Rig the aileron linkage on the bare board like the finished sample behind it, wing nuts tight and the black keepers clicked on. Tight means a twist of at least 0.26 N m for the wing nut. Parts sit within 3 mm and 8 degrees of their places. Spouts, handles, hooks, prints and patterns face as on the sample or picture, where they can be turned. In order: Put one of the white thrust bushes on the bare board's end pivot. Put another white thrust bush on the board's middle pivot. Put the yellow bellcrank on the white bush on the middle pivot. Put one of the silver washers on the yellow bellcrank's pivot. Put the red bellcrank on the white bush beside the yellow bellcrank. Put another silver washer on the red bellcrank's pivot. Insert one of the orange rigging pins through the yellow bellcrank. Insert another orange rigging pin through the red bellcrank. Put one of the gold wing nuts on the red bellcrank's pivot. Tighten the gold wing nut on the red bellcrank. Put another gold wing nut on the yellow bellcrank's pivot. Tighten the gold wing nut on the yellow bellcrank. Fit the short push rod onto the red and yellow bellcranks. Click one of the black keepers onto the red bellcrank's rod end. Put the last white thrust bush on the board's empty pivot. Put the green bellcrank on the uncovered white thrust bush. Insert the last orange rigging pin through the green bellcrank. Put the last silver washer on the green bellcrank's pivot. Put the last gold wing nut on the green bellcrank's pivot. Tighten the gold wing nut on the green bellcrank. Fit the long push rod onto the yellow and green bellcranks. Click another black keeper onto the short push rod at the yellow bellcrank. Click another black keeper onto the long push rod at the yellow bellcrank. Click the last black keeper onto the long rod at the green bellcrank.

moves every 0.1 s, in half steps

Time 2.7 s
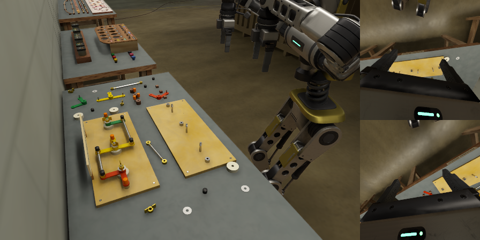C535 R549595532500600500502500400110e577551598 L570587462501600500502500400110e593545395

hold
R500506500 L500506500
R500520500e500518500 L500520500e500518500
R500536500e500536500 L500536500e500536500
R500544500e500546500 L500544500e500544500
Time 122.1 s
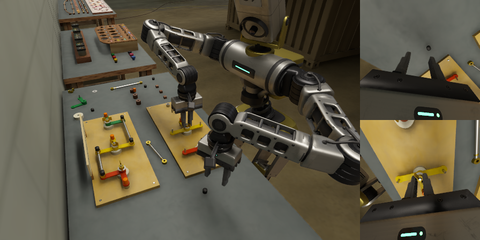C535 R504646450500600500405500469015e469570510 L524639374500600500420500560047e590595348

R500496500500550500500
hold
hold
hold
R500496500500534500500e505484498
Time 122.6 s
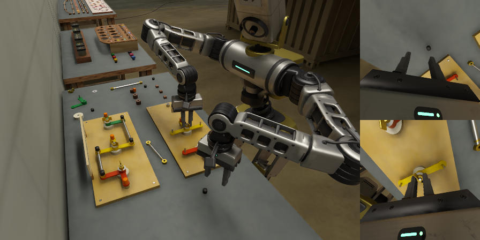C535 R504646450500600500401500486015e469570510 L524639374500600500420500560047e590595348

R500496500500570500500
R500496500500584500500
R500496500500578500500
R500496500500550500500
R500496500500522500500
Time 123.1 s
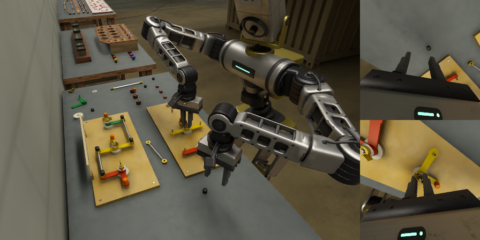C535 R504646450500600500409500542015e470567509 L524640374500600500420500560047e590595348

hold
hold
R500496500500524500500
R500496500500542500500
R500496500500534500500
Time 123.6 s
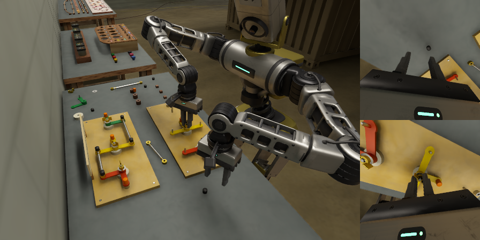C535 R504646450500600500418500557015e470567509 L524639374500600500420500560047e590595348

hold
R500496500500508500500
hold
hold
R500496500500504500532
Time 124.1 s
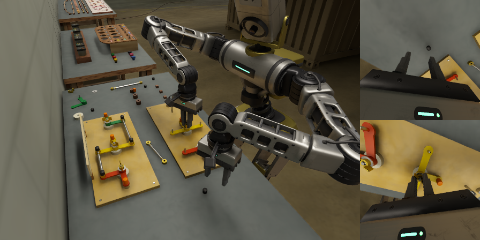C535 R504646450500600500420500559015e470567509 L524639374500600500420500560047e590595348

hold
hold
hold
hold
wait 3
R500502500
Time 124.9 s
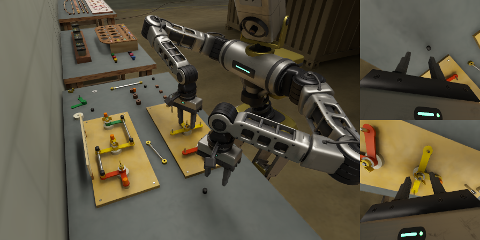C535 R504646450500600500421500561047e471566509 L524640374500600500420500560047e590595348

hold
hold
hold
R500486500
R500474500
R500468500
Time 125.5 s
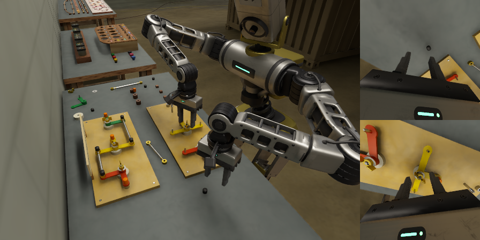C535 R504643450500600500420500561047e471565510 L524639374500600500420500560047e590595348

R500472500
R497484497500496500500
R490494492500488500483
R483500483500478500500
R475500476500470500500
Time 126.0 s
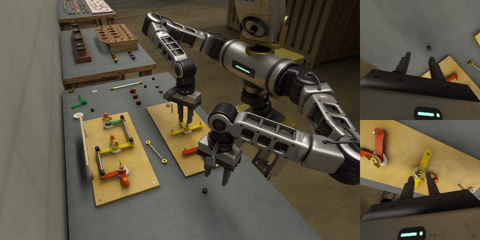C535 R502639448500600500416500554030e471564510 L524639374500600500420500560047e590595348

R471500473500466500500e501504485
R470500470500462500500
R468500470500462500500
R468502470500462500500
R468502470500462500500
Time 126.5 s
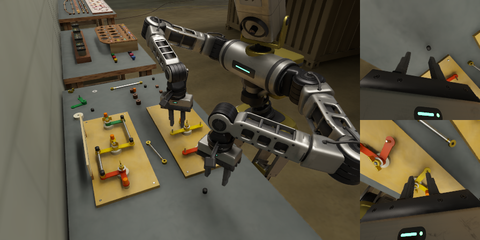C535 R494640440500600500403500522030e471567506 L524639374500600500420500560047e590595348

R468500470500460500500
R468498470500460500500
R468500470499462502500
R470500472499462502500
R470500472500462500500
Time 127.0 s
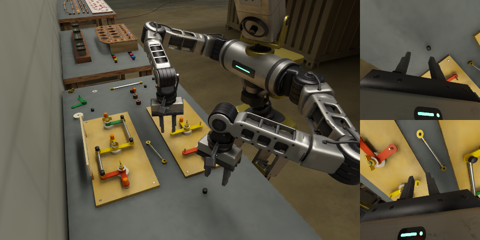C535 R485640432500600500401500486030e470571501 L524639374500600500420500560047e590595348

R468500470500462500500
R468502470500462500500
R470508470498462499500
R471514473498464499500
R476522479499470502500
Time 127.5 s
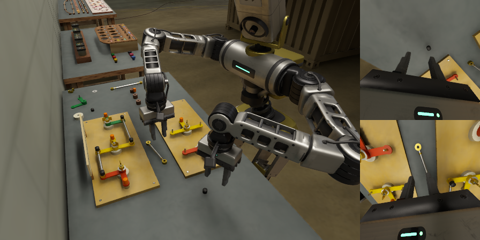C535 R477641425501600500411501454030e471575496 L524639374500600500420500560047e590595348

R481524483499478502500
R491518490500488500500
R497506497500496500500
R500500500
hold
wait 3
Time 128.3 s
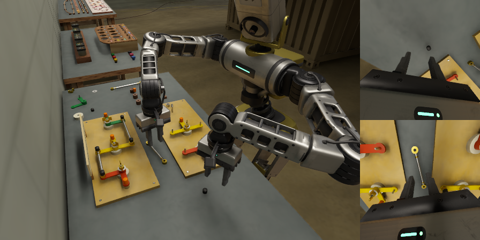C535 R474645422500600500417500444030e471578493 L524639374500600500420500560047e590595348

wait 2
R499512502
R499524502
R499536502
R499540502
R500542500
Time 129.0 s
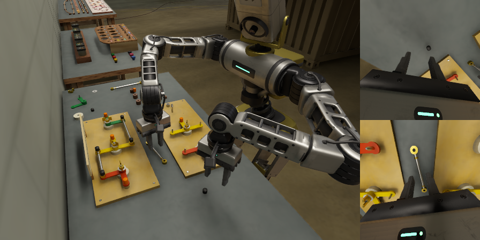C535 R474650423500600500417500445030e471581493 L524639374500600500420500560047e590595348

R500538500
R500528500
R500516500
hold
hold
